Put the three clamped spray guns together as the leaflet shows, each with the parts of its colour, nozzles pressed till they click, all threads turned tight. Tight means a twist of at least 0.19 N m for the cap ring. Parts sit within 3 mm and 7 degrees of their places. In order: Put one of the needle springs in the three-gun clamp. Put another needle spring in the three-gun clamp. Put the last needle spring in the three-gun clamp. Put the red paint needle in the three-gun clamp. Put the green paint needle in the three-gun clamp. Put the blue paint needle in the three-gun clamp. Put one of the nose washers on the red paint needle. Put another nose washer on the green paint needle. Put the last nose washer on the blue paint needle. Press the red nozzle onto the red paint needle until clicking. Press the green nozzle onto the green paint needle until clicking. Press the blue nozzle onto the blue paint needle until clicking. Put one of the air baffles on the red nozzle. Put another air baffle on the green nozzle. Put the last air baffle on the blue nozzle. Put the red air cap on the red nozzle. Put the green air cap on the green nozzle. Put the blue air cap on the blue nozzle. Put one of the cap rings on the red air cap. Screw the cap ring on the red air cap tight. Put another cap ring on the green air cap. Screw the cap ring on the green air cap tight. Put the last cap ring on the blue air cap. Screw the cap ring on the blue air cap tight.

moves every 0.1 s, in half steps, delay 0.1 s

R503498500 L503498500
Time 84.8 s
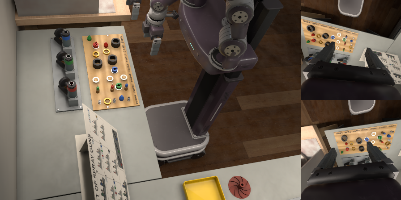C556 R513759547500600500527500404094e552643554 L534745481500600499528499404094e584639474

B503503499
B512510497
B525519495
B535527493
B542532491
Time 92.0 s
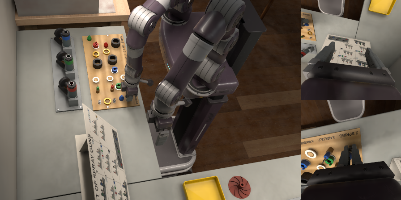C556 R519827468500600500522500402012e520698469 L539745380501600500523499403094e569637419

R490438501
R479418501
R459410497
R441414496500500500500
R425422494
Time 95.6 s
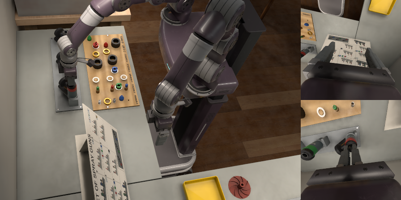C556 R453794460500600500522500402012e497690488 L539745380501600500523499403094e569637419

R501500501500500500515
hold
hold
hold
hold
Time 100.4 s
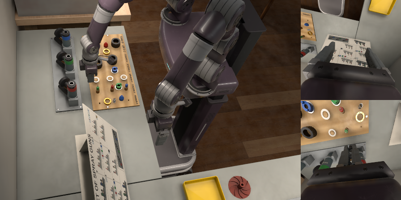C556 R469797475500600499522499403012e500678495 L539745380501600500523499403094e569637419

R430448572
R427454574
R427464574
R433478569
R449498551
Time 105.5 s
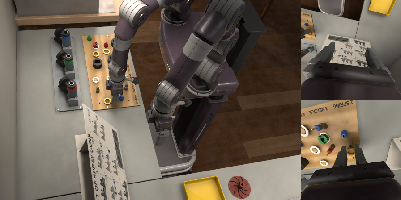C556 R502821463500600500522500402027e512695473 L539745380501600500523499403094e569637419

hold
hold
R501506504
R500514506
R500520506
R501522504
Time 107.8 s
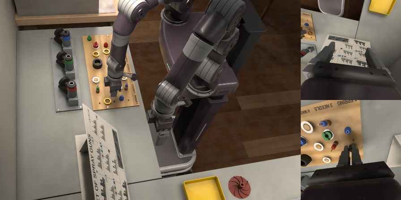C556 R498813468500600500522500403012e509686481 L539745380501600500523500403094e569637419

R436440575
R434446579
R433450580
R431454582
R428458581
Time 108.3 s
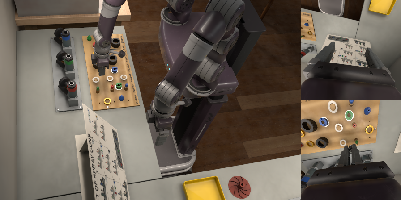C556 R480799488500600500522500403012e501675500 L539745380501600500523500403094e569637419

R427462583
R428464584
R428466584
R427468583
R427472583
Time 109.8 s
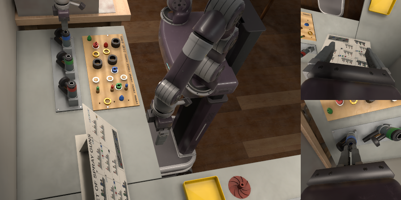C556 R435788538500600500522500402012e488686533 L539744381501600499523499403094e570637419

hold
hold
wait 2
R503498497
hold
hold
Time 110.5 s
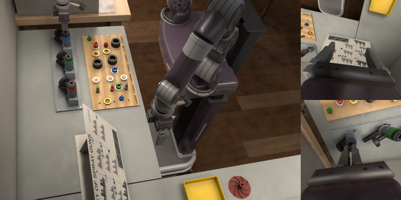C556 R435789538500600500522500402012e488685533 L539745381501600499523499403094e570637419

hold
R503500500
R503504500
R503508500
R503510500
R503510500
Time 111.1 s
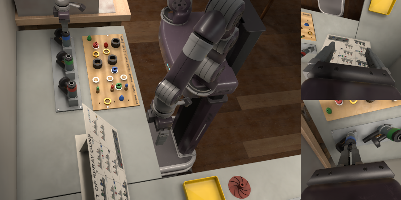C556 R435790537500600500522500402012e487687533 L539745381501600499523499403094e570637419

R501510501
R501510501
R503510500
R503508500
R503506500
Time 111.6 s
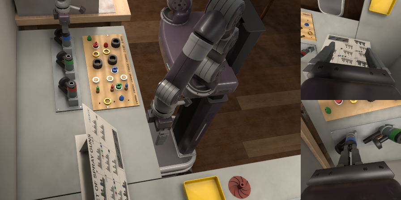C556 R435793538500600500522500402012e487689533 L539745381501600499523499403094e570637419

R503504500
hold
R501500501499500501515
hold
R503498500
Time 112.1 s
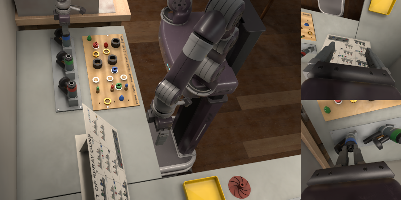C556 R435794538500600500522500402027e486689534 L539745381501600500523499403094e570637419

hold
hold
hold
R507486496
R516476488
R535476470
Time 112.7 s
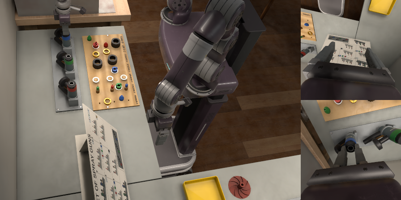C556 R436793537499600500522500402027e487686533 L539745381501600499523499403094e570637419

R554486452
R570496440
R577502433
R578510431
R578514431
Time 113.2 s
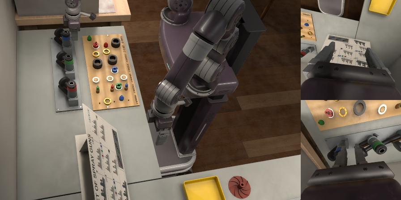C556 R452791522499600500522500402027e494676523 L539745381501600499523499403094e569637419

R578518431
R578520431
R575522431e510496447 Le500502500
R575524431499500499500
R575526434
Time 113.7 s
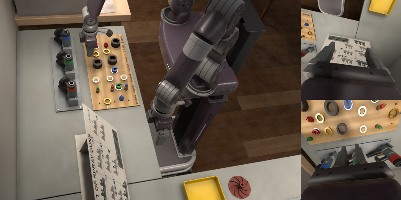C556 R472796504499600500522500402027e498674509 L539745381501600500523499403094e570637419

R575530434
R575534434
R574538436
R567542440
R558544448
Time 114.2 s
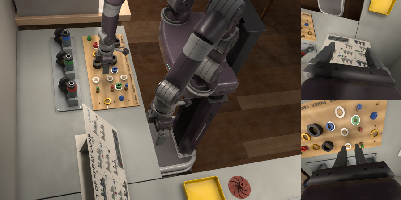C556 R492806487500600500522500402027e504680491 L539745380501600499523499403094e570637419

R536542466
R517538484
R503526494e507528499 Le499500499
R499514499e507514504
hold
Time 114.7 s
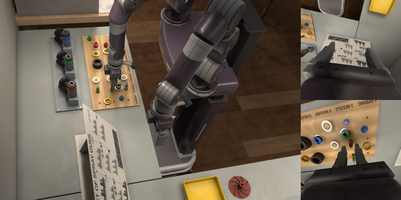C556 R498815480500600500522500402027e506688486 L539745380501600500523499403094e570637419

hold
hold
hold
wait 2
R501500504
hold
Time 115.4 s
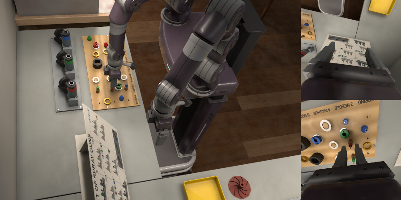C556 R498816480500600500522500402027e506689486 L539745380501600500523499403094e570637419

hold
hold
R500508503
R500518503
R501524501
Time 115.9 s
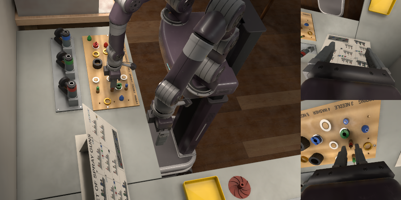C556 R498818481500600500522500402027e505691486 L539745380501600500523499403094e570637419

R501526501
R501520501
R503514503
R503508503
hold
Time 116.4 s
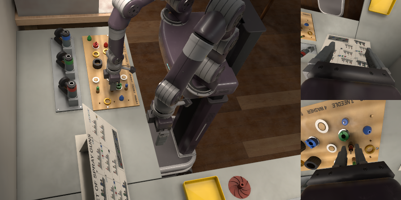C556 R498823481500600500522500402027e505696486 L539745380501600500523499403094e570637419

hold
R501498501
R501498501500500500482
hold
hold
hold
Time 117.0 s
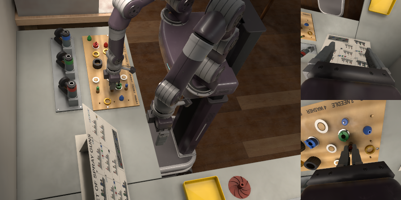C556 R498823480500600500522500402012e505696486 L539745380501600500523499403094e570637419

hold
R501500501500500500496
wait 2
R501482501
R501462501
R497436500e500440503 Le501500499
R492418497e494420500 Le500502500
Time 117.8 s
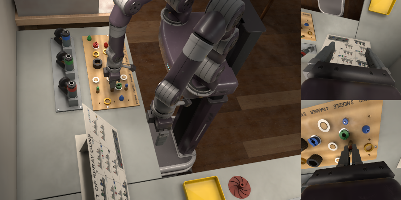C556 R498815480500600500522500402012e506688486 L539745380501600500523499403094e570637419

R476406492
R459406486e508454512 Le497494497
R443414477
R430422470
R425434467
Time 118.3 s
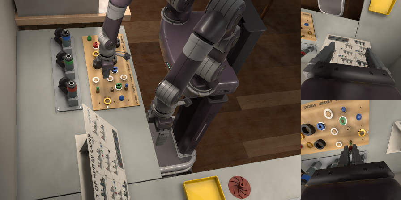C556 R485793475500600500522500402012e508670490 L539745380501600500523499403094e569637418

R416442464
R411454461
R408466461
R412482462
R417496465
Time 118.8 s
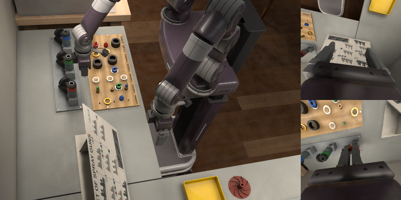C556 R461782464501600501522500402012e503675490 L539745380501600500523499403094e569637418

R441516476499500501500
R468528486
R490526495
R499516501
hold
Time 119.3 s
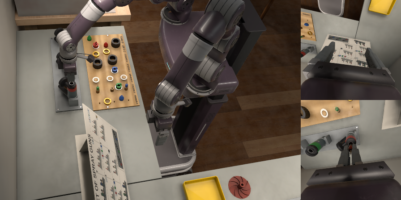C556 R453787460500600500522500402012e498685488 L539745380501600500523499403094e569637419

hold
hold
R501502501
R500506500
R501508501
R501508501
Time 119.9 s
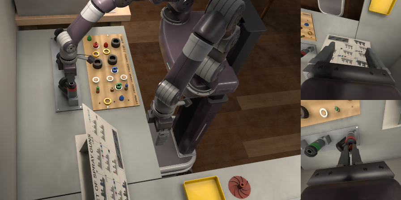C556 R452789460500600500522500402012e498686488 L539745380501600500523499403094e569637418

R503510503
R503510503
R501510501
R501508501
R501508501
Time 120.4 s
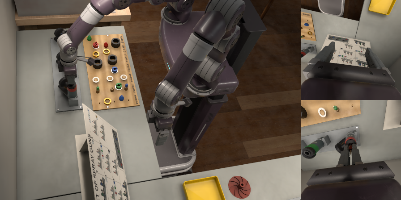C556 R452792460500600500522500402012e497688487 L539745380501600500523499403094e569637418

R503510503
R503510503
R503506503
R501504501
hold
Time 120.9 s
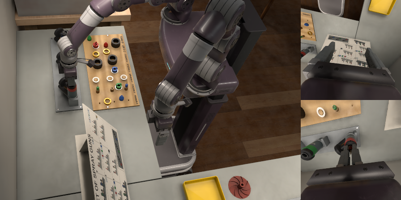C556 R453794460500600500522500402012e497690487 L539745380501600500523499403094e569637418

R501500501500500500516
hold
hold
hold
hold
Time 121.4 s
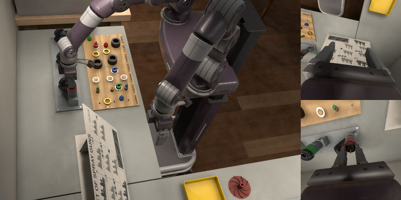C556 R452795460500600500522500402028e497690487 L539745380501600500523499403094e569637418

hold
R504482504
R507466507
R522464515
R542474527
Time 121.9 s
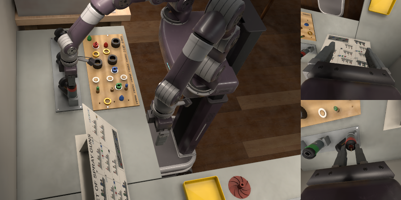C556 R454790461500600500522500402028e498685488 L539745380501600500523499403094e569637418

R561502536
R575532545
R578556547
R572568544
R564576539
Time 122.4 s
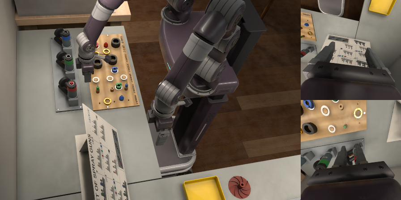C556 R473799472500600500522500402028e501680490 L540745380501600500523499403094e569637418

R553578533
R535568522
R518552510
R507530504
R503516503
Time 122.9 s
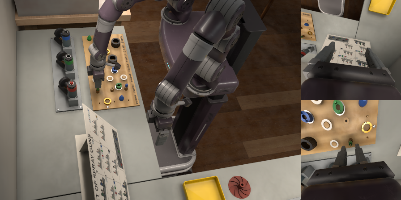C556 R481815476500600500522500402028e499691488 L539745380501600500523499403094e569637418

R501506501
hold
hold
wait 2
R500508503
R501516504
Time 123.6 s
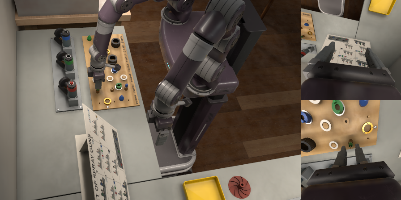C556 R481816476500600500522500402028e499693488 L539745380501600500523499403094e569637418

R503522503
R501524501
R501520501
R501514501
R501508501
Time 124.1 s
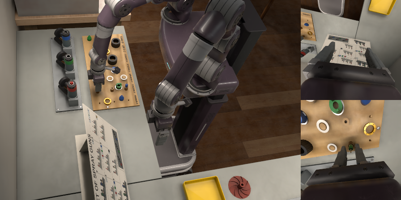C556 R481822476500600500522500402028e498698487 L539745380501600500523499403094e569637418

hold
hold
R501498501500498500481
hold
hold
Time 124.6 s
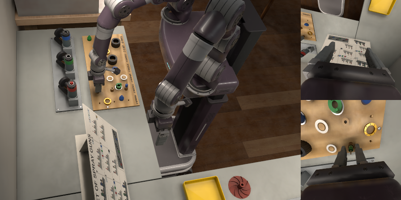C556 R481823476500600500523500403013e498698487 L539745380501600500523499403094e569637418

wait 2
R503500503500502500496
hold
R503500503500500500500
hold
R500496503
R500484503
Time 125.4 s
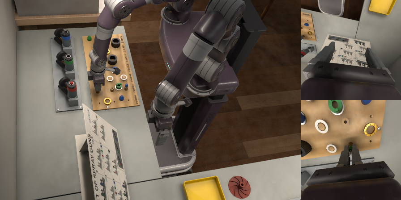C556 R481823476500600500522500403012e498698487 L539745380501600500523499403094e569637418

R501466501
R500442503
R496422507
R483410514
R471406522500500500500
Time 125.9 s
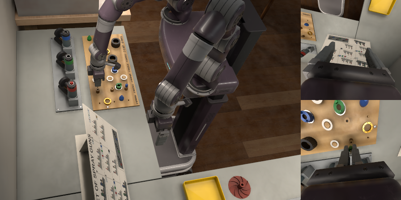C556 R480809477500600500523500403012e500684491 L539745380501600500523499403094e569637418

R457412530
R444418537
R435428542
R428440546
R422452549
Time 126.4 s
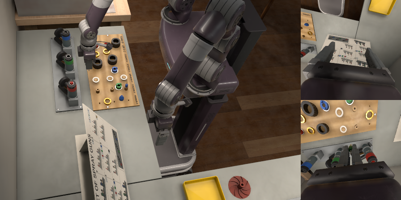C556 R466788485500600500523500403012e500671502 L539745380501600500523499403094e569637418

R419462552
R422480552
R431498546
R454518530
R477528516
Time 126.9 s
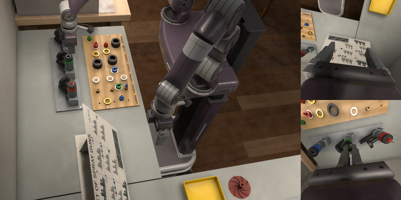C556 R446783498501600500522500403012e493677510 L539745381501600500523499403094e569637418

R493524504
R500512500
R503504500
hold
hold
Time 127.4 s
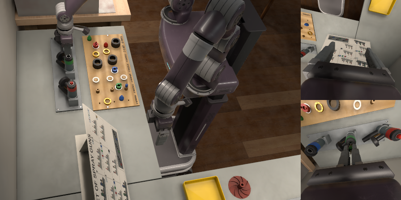C556 R444787499500600500522500403012e492680510 L539745380501600500523499403094e569637419

hold
R501502501
R503506500
R504508502
R503508503
R501510501
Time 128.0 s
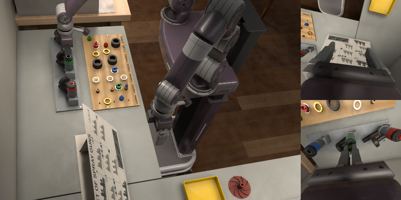C556 R444789499500600500522500403012e491681510 L539745380501600500523499403094e569637418

R501510501
R501510501
R501508501
R501508501
R501510501
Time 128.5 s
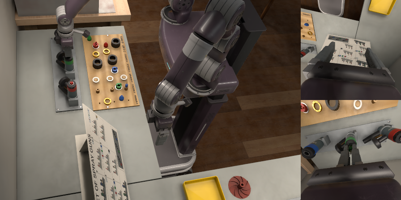C556 R444792499500600500522500403012e490684510 L539745380501600500523499403094e569637418

R501510501
R501506501
R501504501
hold
R503500500500500500516
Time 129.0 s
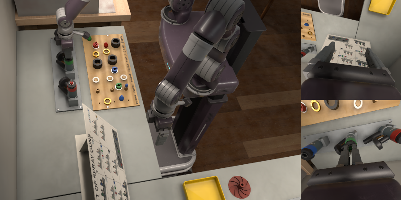C556 R444794499500600500522500403012e490685510 L539745380501600500523499403094e569637418

hold
hold
hold
hold
hold
